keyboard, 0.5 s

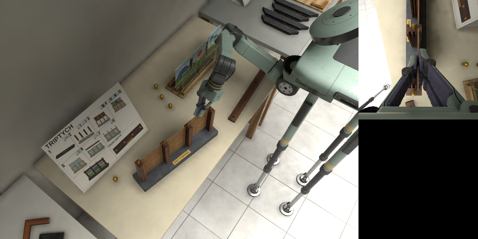R 86 1133 737, -34 89 -29, -65 0 76, 2. Base. Camera 1360, 0 85 53, 100 0 0

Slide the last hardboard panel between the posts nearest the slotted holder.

> d1 f17 x2
